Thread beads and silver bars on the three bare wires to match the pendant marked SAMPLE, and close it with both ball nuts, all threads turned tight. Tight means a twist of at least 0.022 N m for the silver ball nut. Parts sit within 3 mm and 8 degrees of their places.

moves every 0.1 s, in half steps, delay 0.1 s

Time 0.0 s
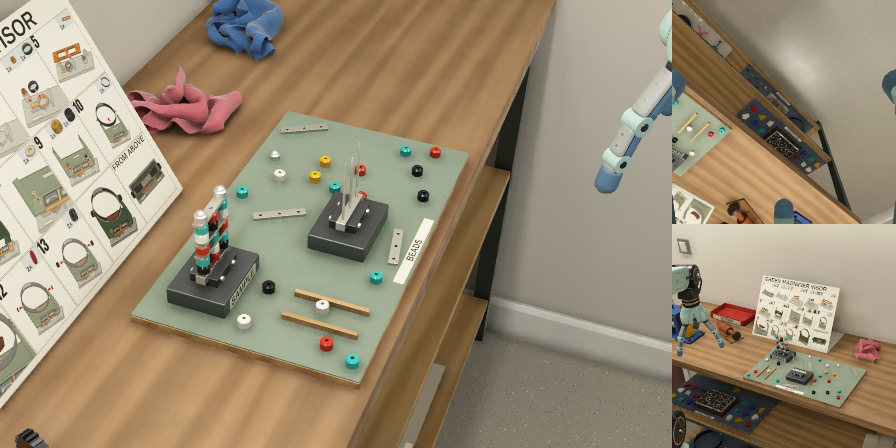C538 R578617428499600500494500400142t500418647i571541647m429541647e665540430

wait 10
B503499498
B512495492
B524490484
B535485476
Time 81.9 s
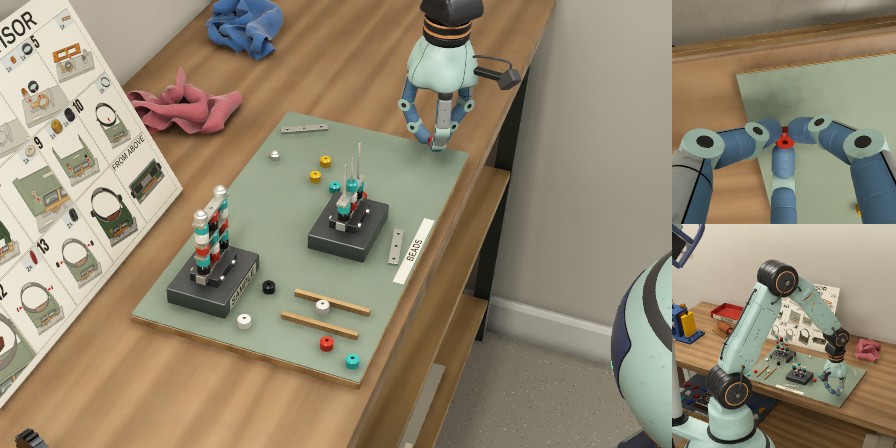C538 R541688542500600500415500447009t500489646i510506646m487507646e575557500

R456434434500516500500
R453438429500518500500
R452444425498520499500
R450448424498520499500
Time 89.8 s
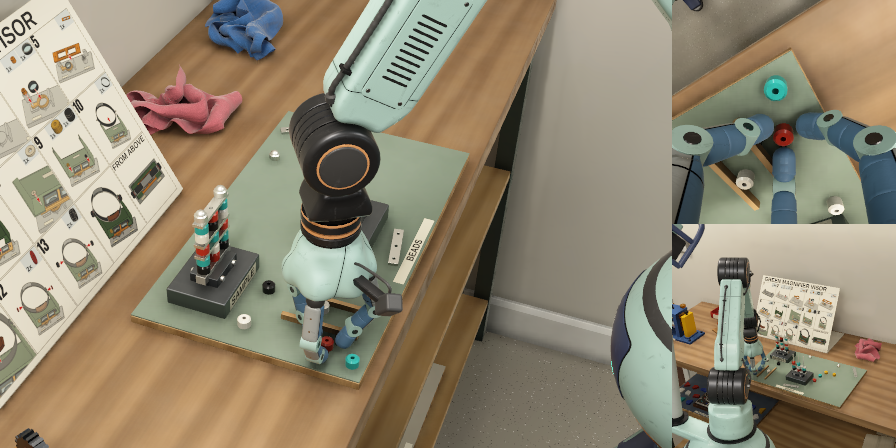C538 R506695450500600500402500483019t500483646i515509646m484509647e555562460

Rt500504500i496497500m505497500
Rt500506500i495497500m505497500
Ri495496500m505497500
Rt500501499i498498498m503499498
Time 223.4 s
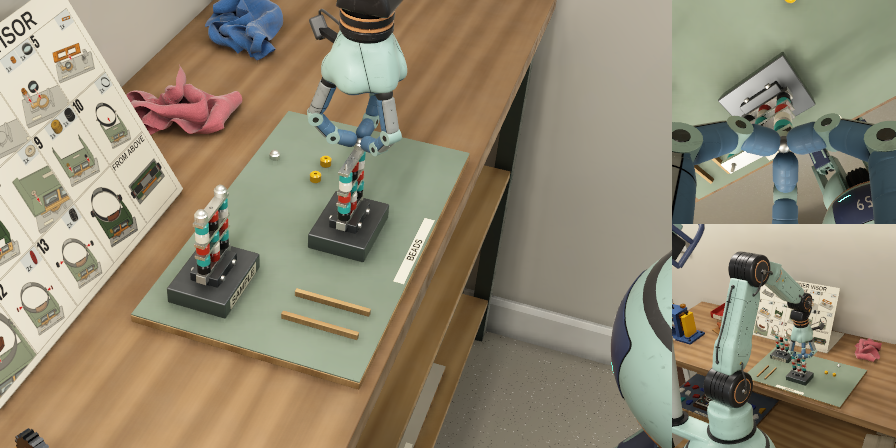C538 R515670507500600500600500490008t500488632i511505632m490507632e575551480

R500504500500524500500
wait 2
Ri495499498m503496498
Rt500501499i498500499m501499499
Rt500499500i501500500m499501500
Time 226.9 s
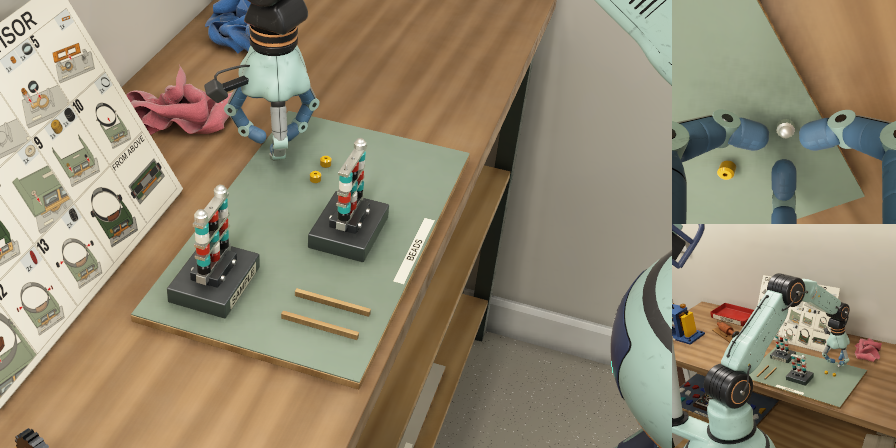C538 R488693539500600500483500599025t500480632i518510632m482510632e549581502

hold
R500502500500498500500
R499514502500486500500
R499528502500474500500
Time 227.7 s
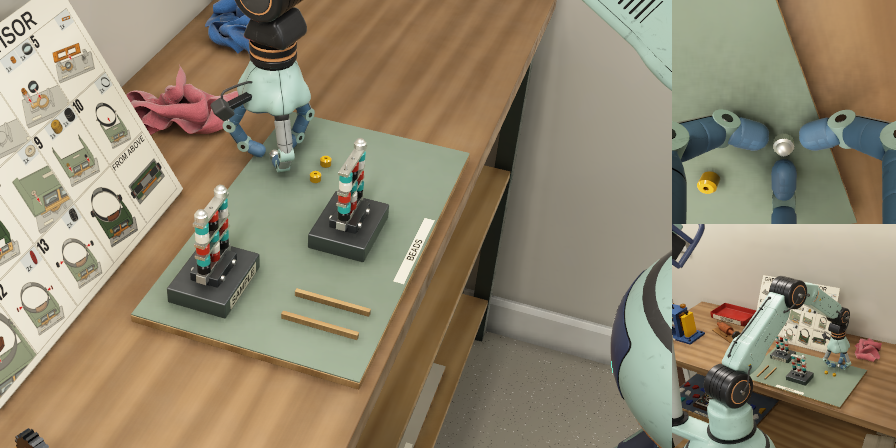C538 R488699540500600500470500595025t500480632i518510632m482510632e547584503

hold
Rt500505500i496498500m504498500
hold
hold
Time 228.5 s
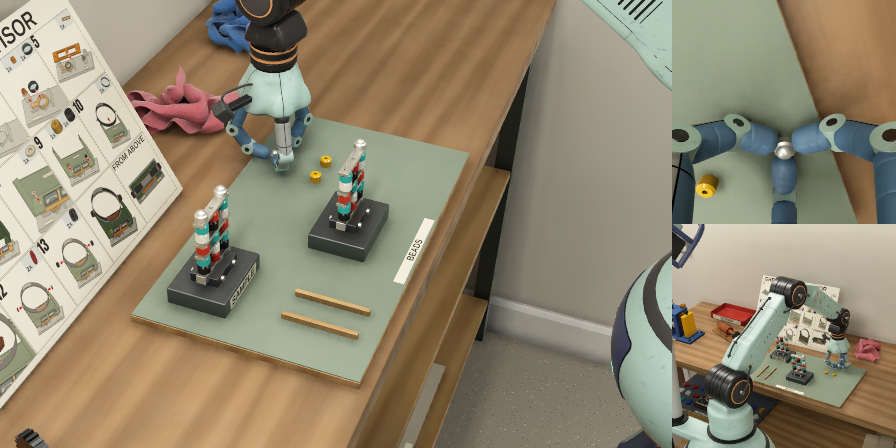C538 R488699540500600500470500595011t500487632i512507632m488507632e547584503

Rt500500499i499499500m501499500
Rt500501498i497498497m503498497
Rt500503497i494497495m506496495
R500496500t500505497
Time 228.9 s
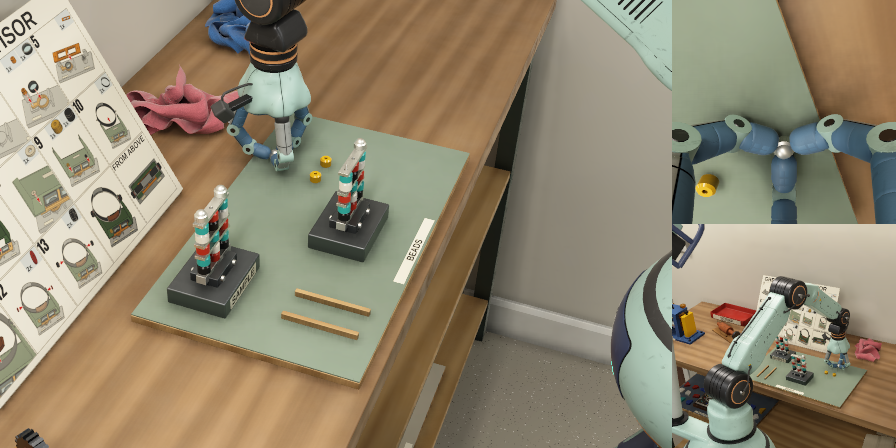C538 R488699540500600500470500595010t500487632i511507632m489507632e547584503

R500486500
R501478498t500504498
R501474496500498500500
R503470490500490500500
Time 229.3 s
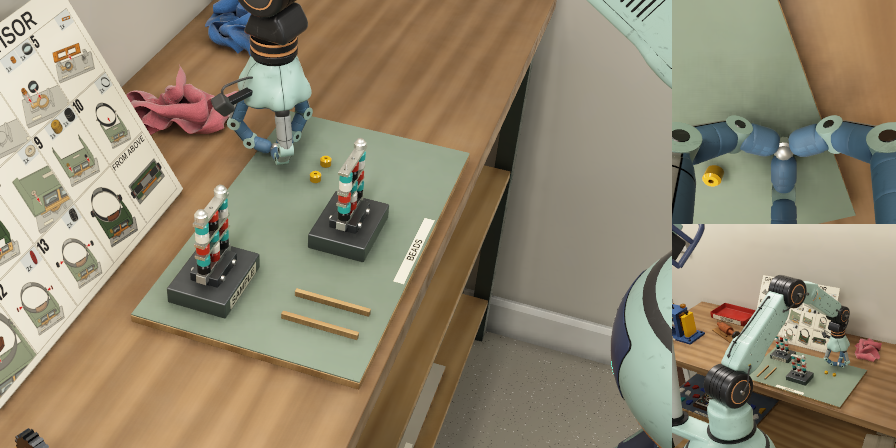C538 R488696539500600500470500595009t500488632i511507631m489506632e548582502

R509466484500476500500
R512464478500458500500
R514464473498438499500
R514466471498422499500
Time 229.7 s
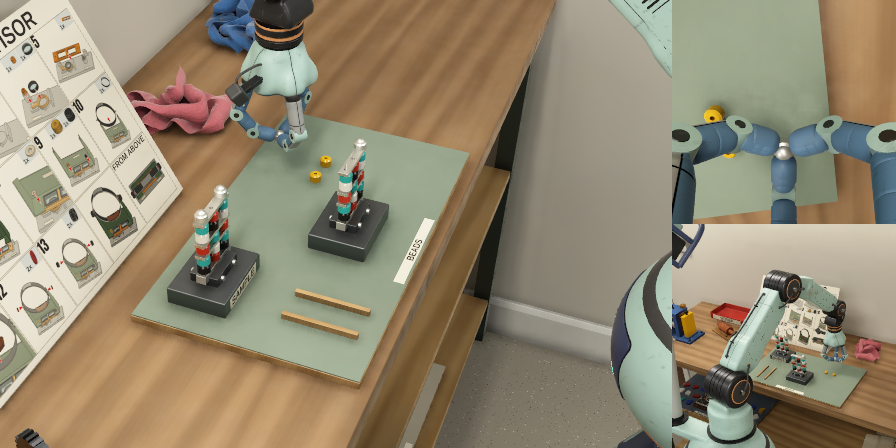C538 R490688535500600500447500585009t500488632i511507631m489506632e551576499

R515468469498410499500
R515468467498400499500
R517470467500400500500
R517472467500400500500
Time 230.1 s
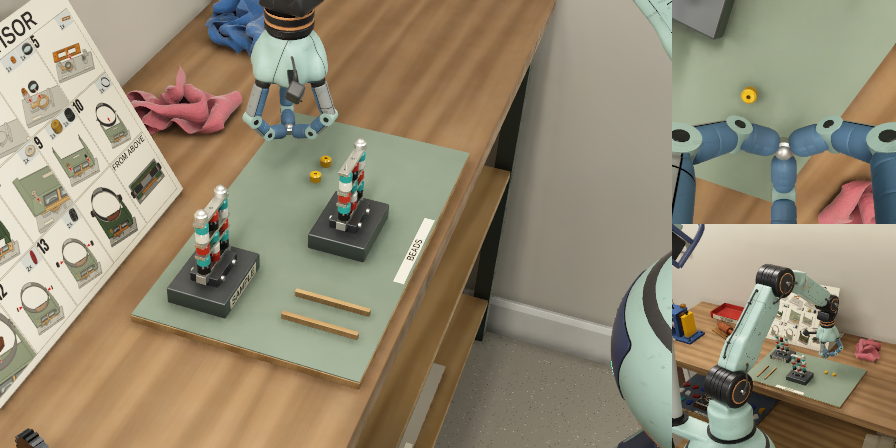C538 R493681528500600500405500530009t500488632i511507631m489506632e555569494

R517472467498398499500i496496497
R518472465498398499500
R518474465498398499500
R518474463498398499500
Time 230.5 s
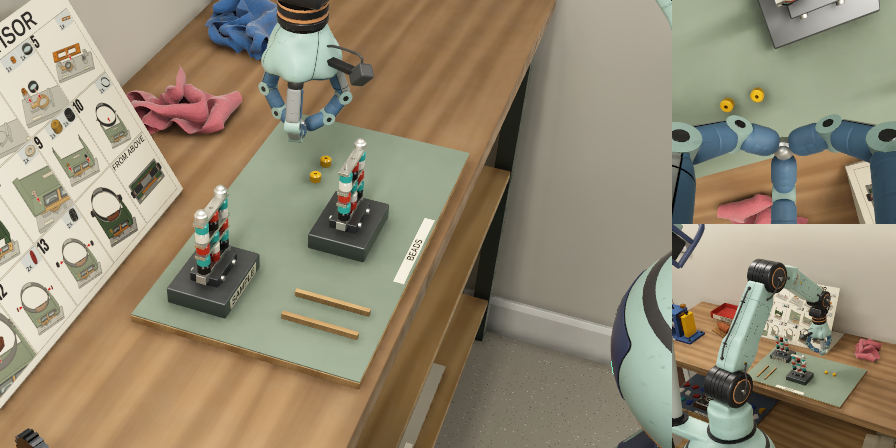C538 R498674520500600500415500447009t500488632i511506631m489506632e562561488

R518474463500400500500
R520476464500400500500
R518478463499400498500
R519478462499398498500
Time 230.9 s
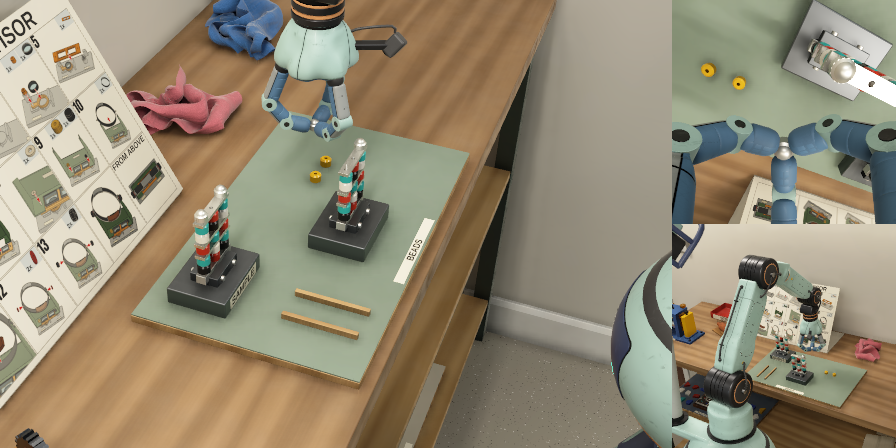C538 R502669512500600500476500403009t500488632i511506631m489506632e567556483

R519480462498398499500
R521484462498402499500
R521486462498406499500i495498497
R519488462498414499500
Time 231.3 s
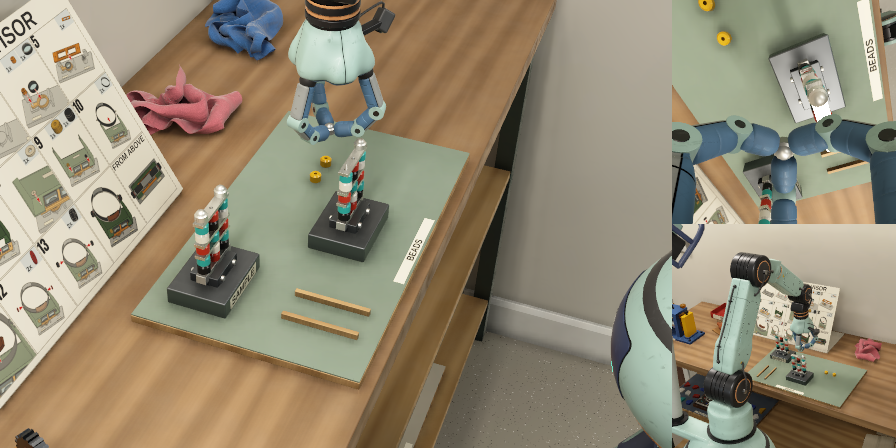C538 R506665504500600500541500409009t500488632i511506631m489506632e571553480

R518494463500432500500
R515502469500452500500
R513508476498470499500
R508514486498486499500
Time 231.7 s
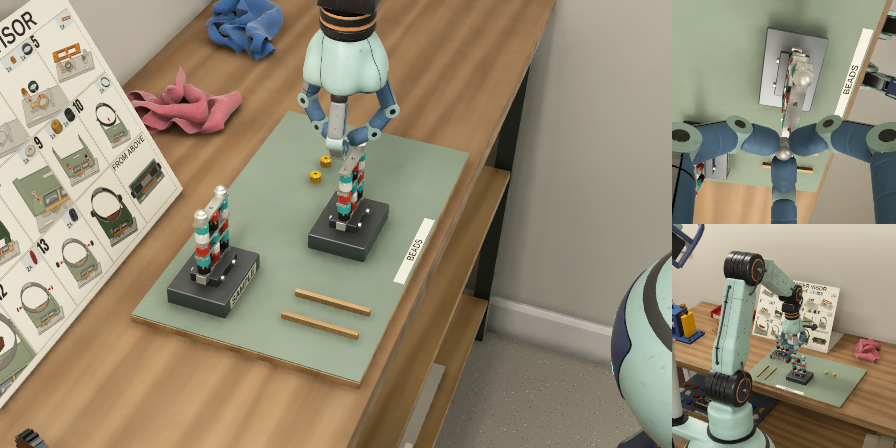C538 R510665497500600500578500437009t500488632i511506631m489506632e576550476

R504514493
R501512496
R500508500
hold
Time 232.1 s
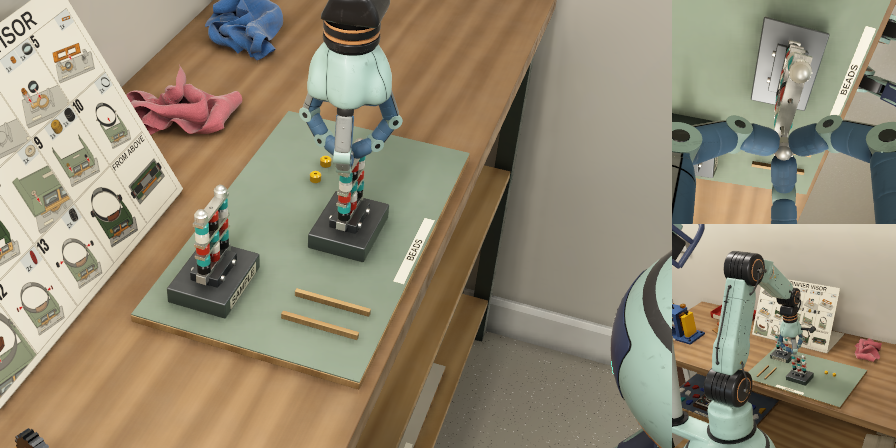C538 R510668495500600500580500440009t500488632i511506631m489506632e575550476

hold
hold
R499504502
R499508502
R499508502
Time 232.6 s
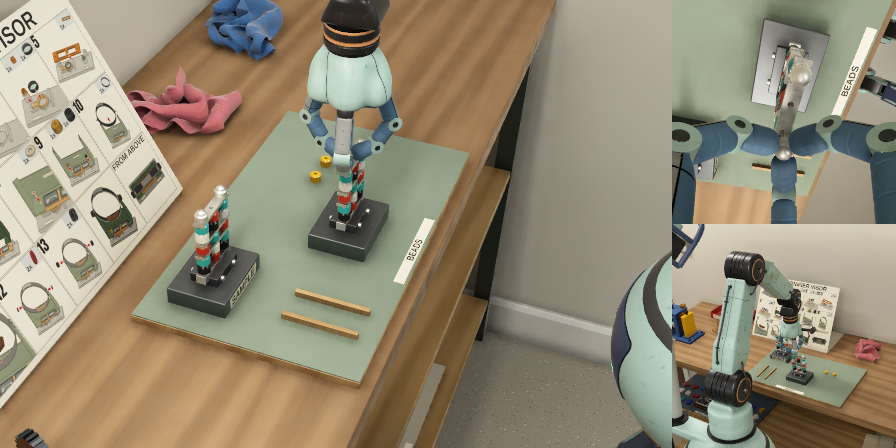C538 R510668495500600500580500440009t500488632i511506631m489506632e575550476

hold
R500502500
R500502500
R500506500
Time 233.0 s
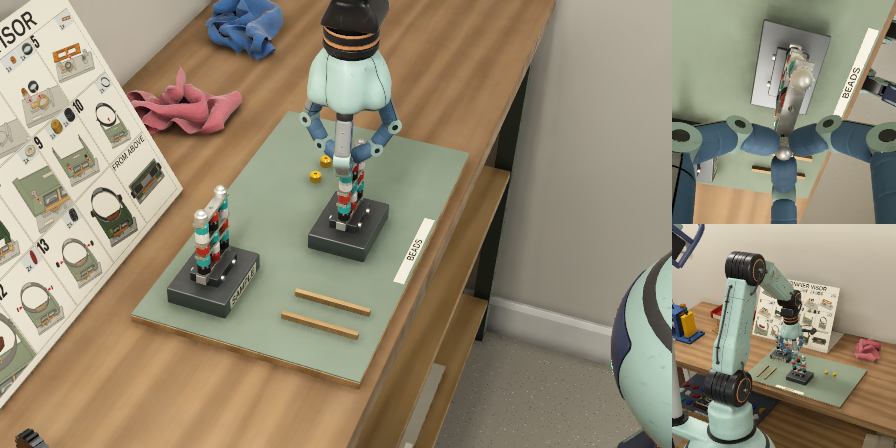C538 R510669495500600500580500440009t500488632i511506631m489506632e574551477

R500508500
R500506500
hold
hold
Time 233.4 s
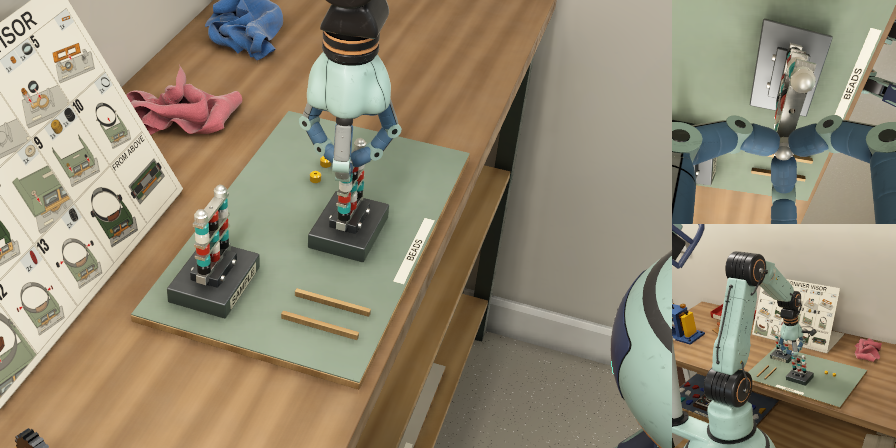C538 R510671495500600500580500440009t500488632i511506631m489506632e573551477

hold
R500502500
R500506500
hold
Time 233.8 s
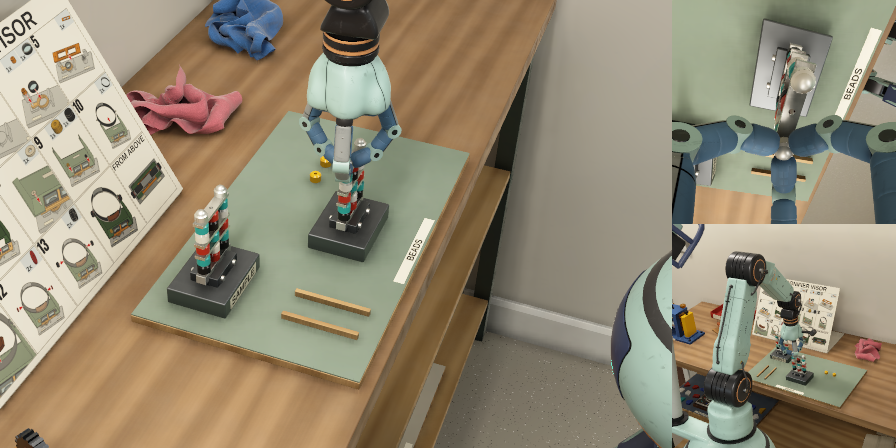C538 R510671495500600500580500440009t500488632i511506631m489506632e573551477

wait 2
Rt500502499i498499499m503498498
R499498502500496500500t500500501i499500500m501500500
R500494500500482500500t500498500i502501500m498501500
R501494498500470500500
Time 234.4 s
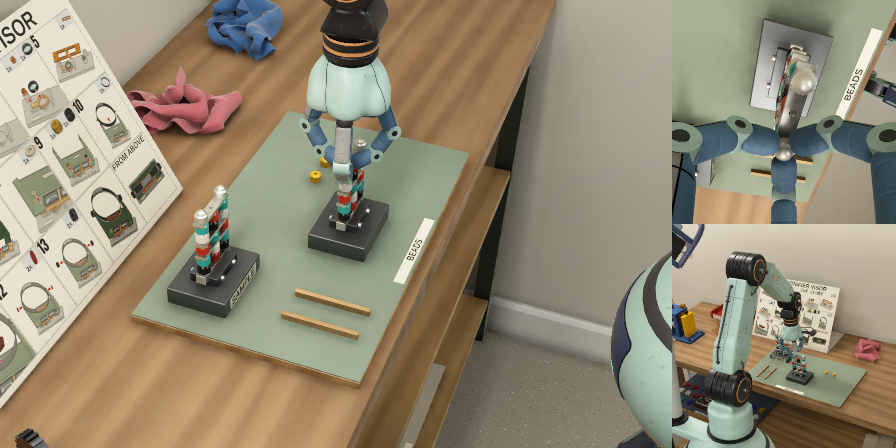C538 R510671495500600500581500441010t500488632i511507631m488507632e573551477

R501496498500478500500
hold
hold
R500500500500516500500t500504501i497498502m503498501
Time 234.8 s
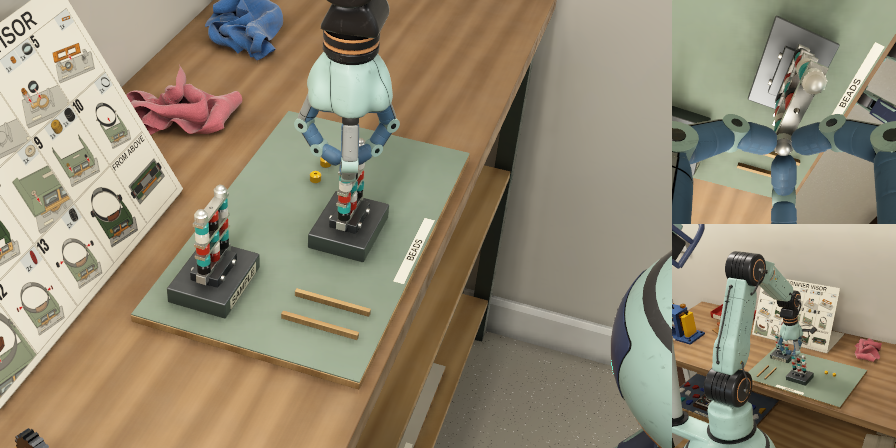C538 R510670495500600500588500453013t500486632i513507631m487507632e573551477

R500500500500536500500
R500500500500570500500t500499501i497498501m504498501
R500502500502600501500t500501499i499499499m501500499
R500502500502612501500t500503497i496498496m504498496
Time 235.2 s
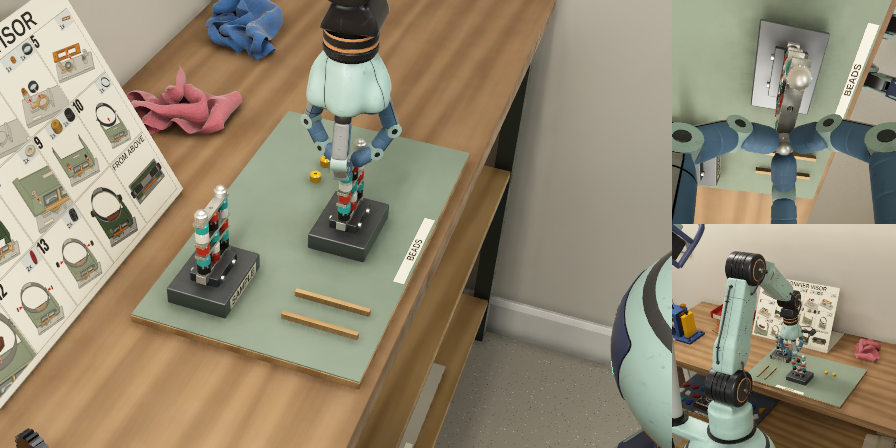C538 R510670495500600500571500430010t500487633i511506633m489506633e574551477

R500502500502614501500t500504497
R500502500500616500500
R500500500500618500500t500503499
R500500500500616500500
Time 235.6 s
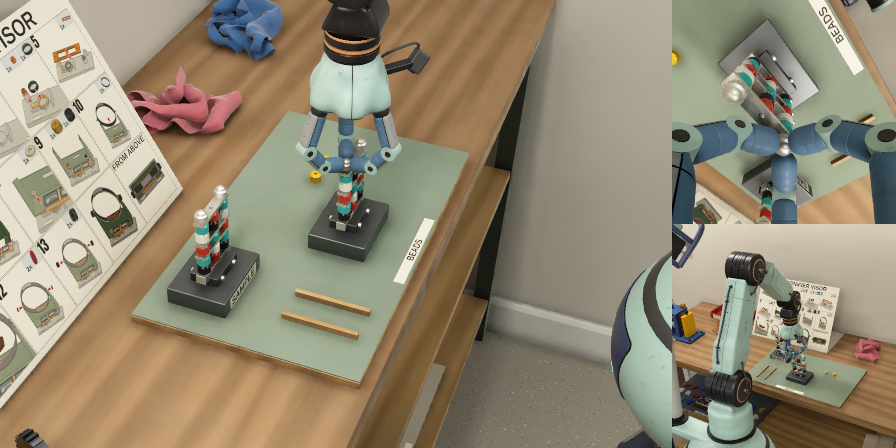C538 R510670495500600500492500400009t500488632i511506632m489506632e574551476

R500500500501614498500m503497498
R499502502501614498500
R500502500502614501500
R500500500502616501500
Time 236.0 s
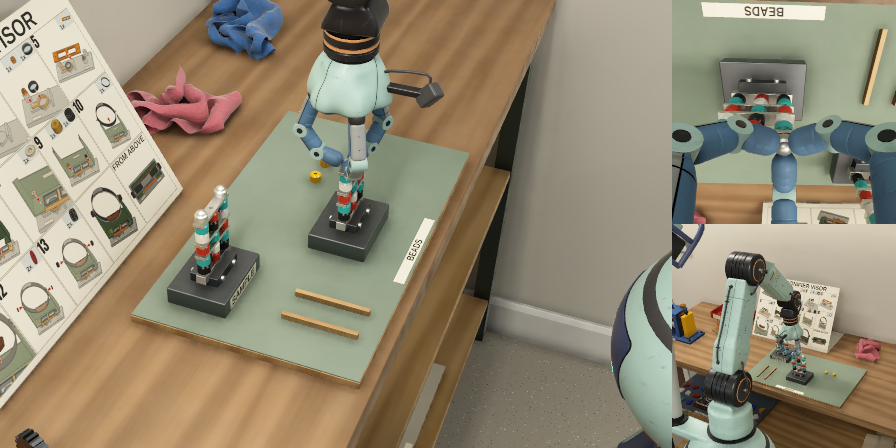C538 R510670495500600500412500452009t500488632i511506632m489506632e574551476

R499500502500616500500
R499502502500618500500
R500502500502616501500
R500502500502616501500
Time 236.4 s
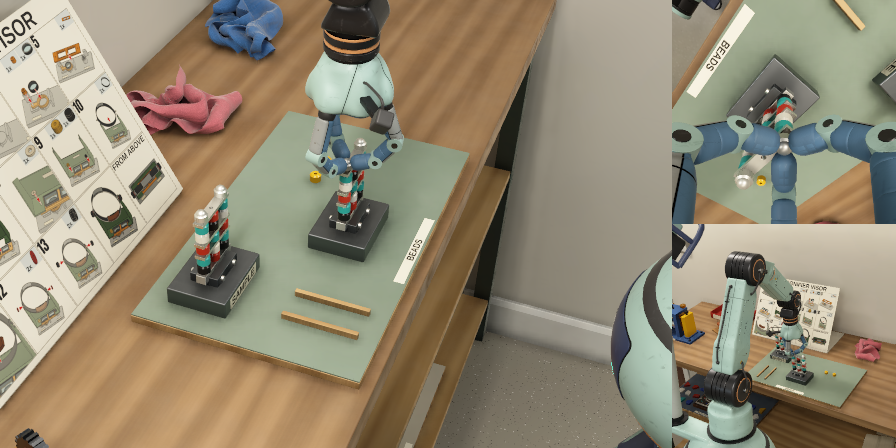C538 R510670495500600500404500526008t500488632i511506632m489506632e574551477

R500502500500616500500
R500502500500616500500
R499502502500616500500
R500502500500614500500
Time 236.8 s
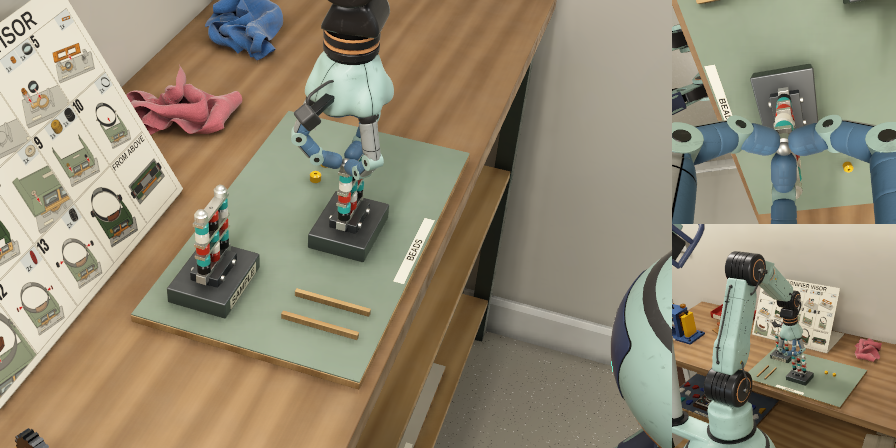C538 R510670495500600500470500595008t500488632i511506631m489506632e574551477

R500502500502616501500
R502502501502616499500
R502502501500616500500
R500502500500616500500
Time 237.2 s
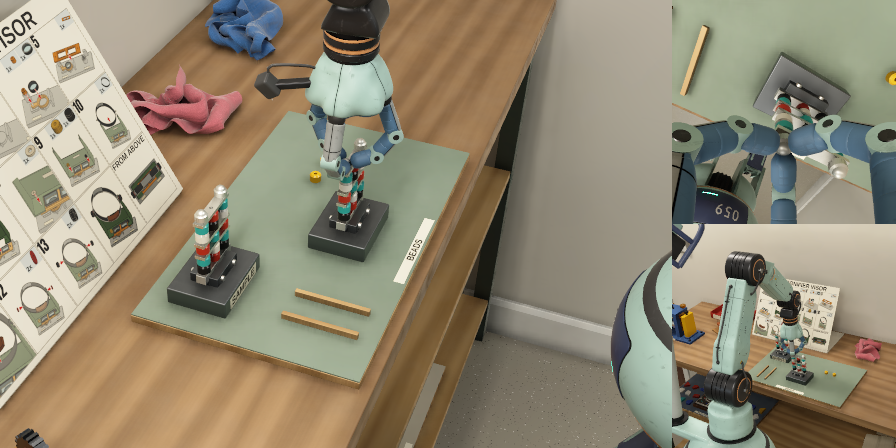C538 R510670495500600500545500590008t500488632i511506631m489506632e574551476

R500502500502616501500
R500502500502616501500
R500500500500608500500
R500502500500566500500
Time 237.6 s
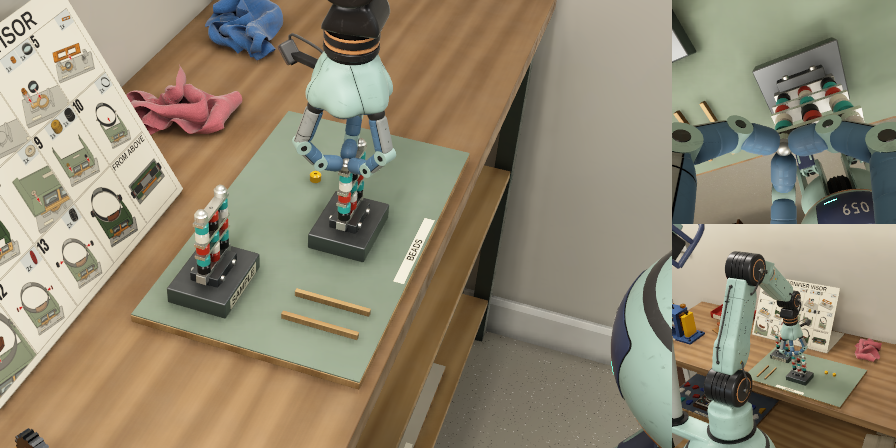C538 R510670495500600500599500513008t500488632i511506631m489506632e574551477

R500502500500524500500
Rt500503498i497499500
hold
R500502500501496498500i498499499m502498498
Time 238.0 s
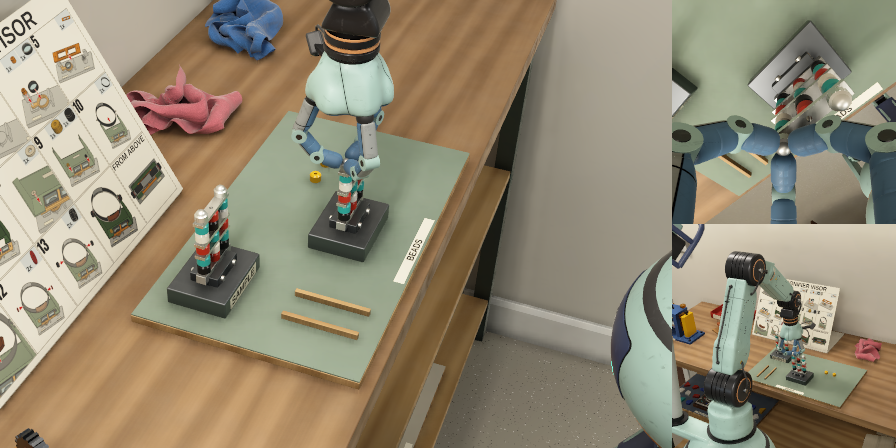C538 R510670495500600500600500492008t500488632i511506631m489506632e574551477

R500500500500490500500t500501499i499500499m501499499
R500498500500478500500t500499500i501500499m499501500
R500496500500440500500t500497500i502501500m498501500
R500498500500402500500
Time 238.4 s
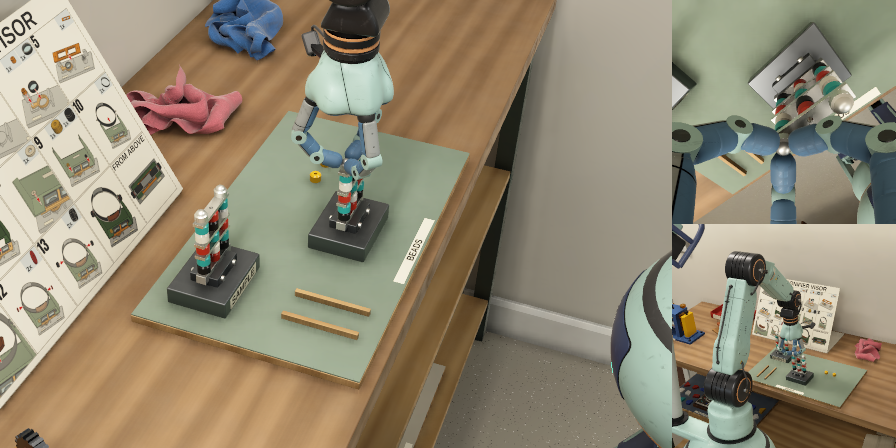C538 R510670495500600500600500500009t500487632i511506631m488506632e574551477

R500500500498384499500
R500500500498382499500t500499500
R500500500498384501500i501501500
R500500500498384501500i501501501m499501501
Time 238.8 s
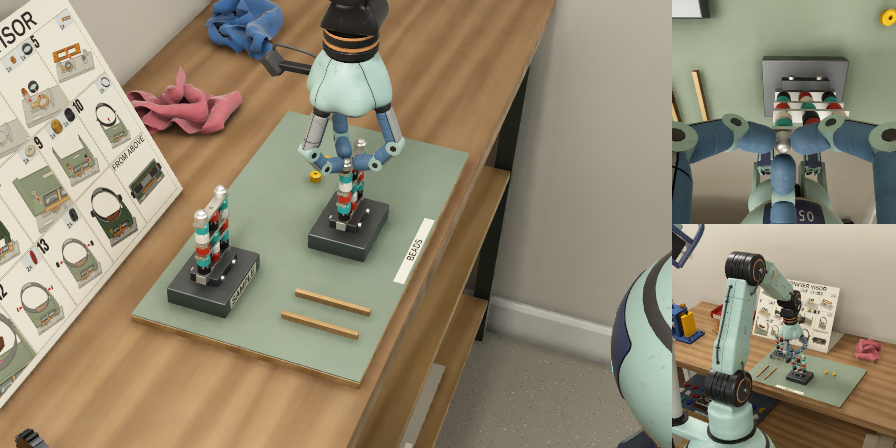C538 R510670495500600500560500580013t500485632i512507632m487507632e574551476

R500500500500384500500
R500500500500382500500
R500500500498382499500
R500500500498384499500
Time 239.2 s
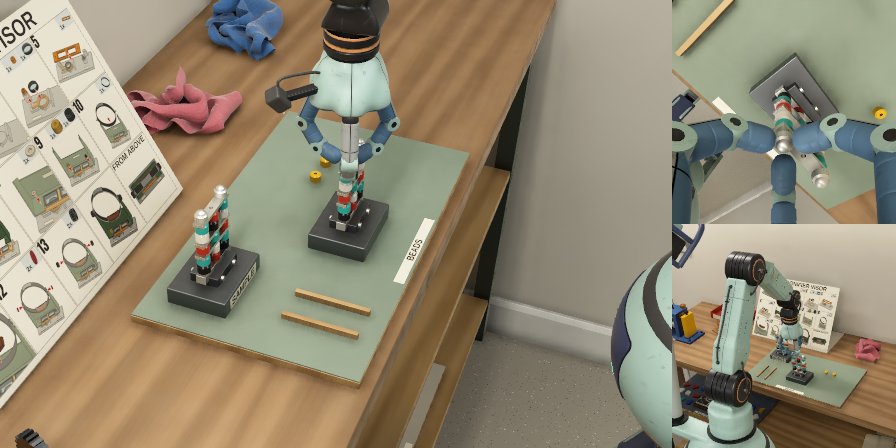C538 R510670495500600500476500597015t500485632i513508632m486508633e574551476

R500500500498384499500
R500500500498382499500
R500500500498384501500
R500500500499384502500
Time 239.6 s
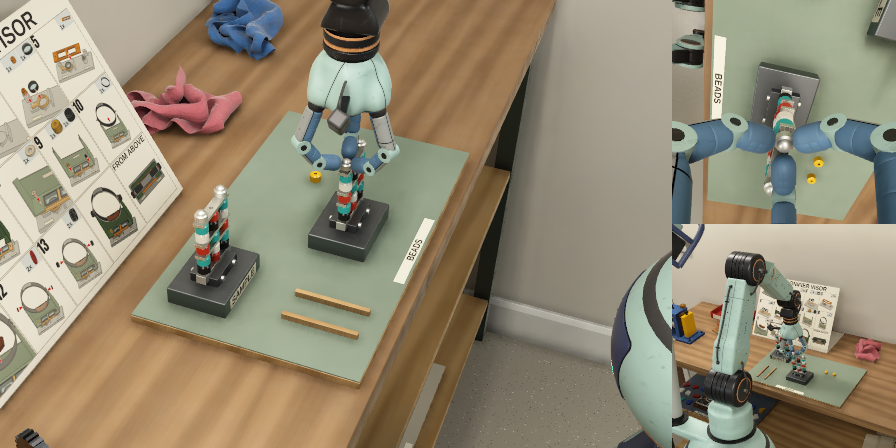C538 R510670495500600500415500552015t500485632i513508632m486508633e574551476

R500500500500382500500
R500500500500382500500
R500500500498380499500
R500500500498382499500
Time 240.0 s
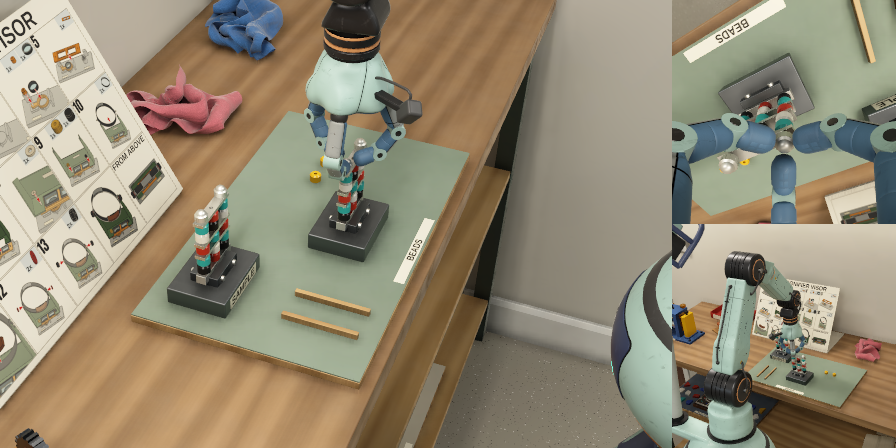C538 R510669495500600500410500456015t500485632i513508632m486508633e574551476

R500500500500384500500
R500500500500382500500
R500500500500382500500
R500500500498382499500
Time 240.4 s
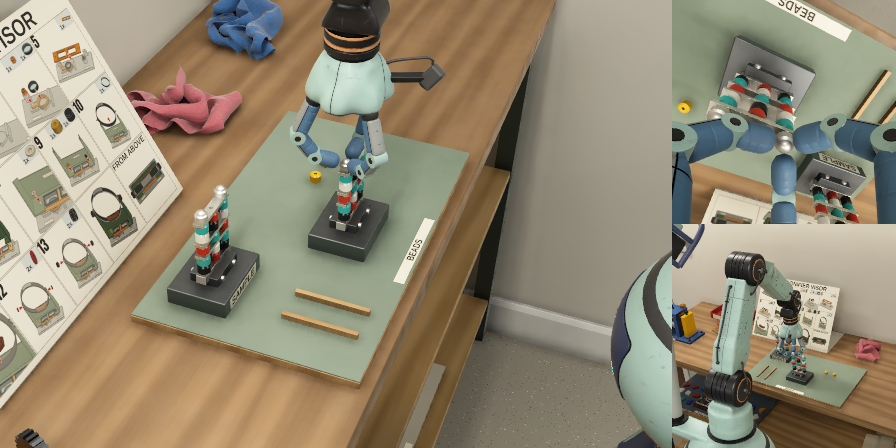C538 R510669495500600500477500403015t500485632i513508632m486508633e574551476

R500500500498382499500
R500502500500384500500
R500502500499384502500
R500504500498390499500
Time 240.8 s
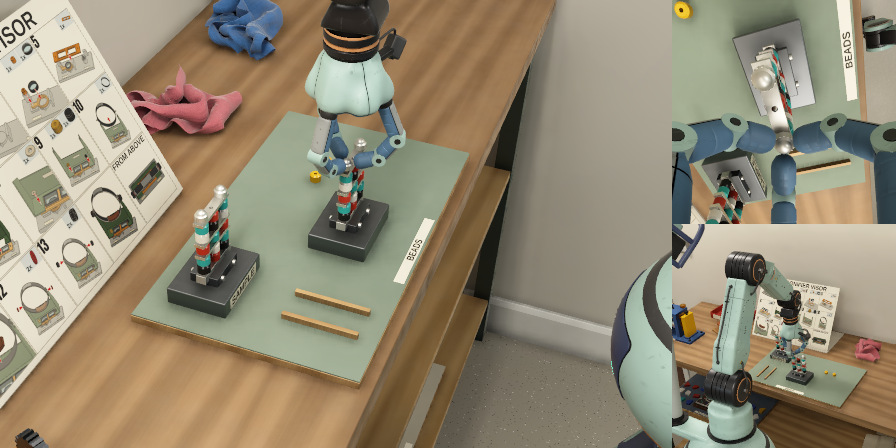C538 R510670495500600500552500415015t500485632i513508632m486508633e574551476

R500502500500432500500
R500502500500476500500
R500500500
hold
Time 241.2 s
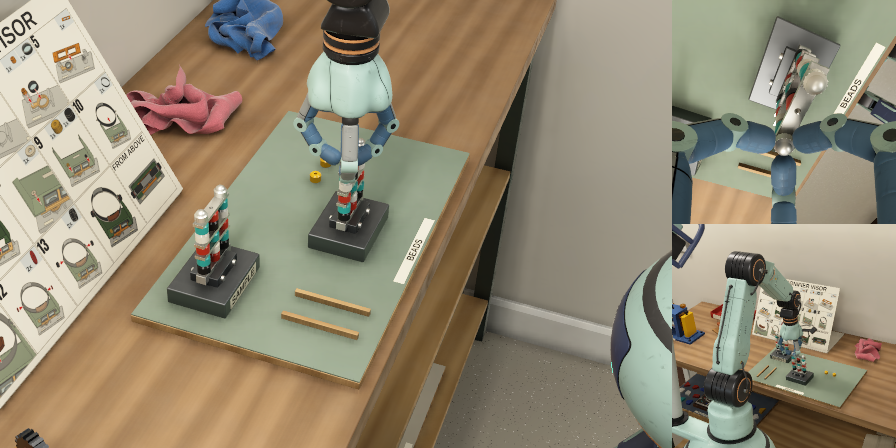C538 R510670495500600500588500453015t500485632i513508632m486508633e574551477

R500500500500504500500t500505500i496497500m504498500
R500500500500516500500
R500500500500536500500i496497500m505498500
R500500500500570500500t500500499i499499499m501499499
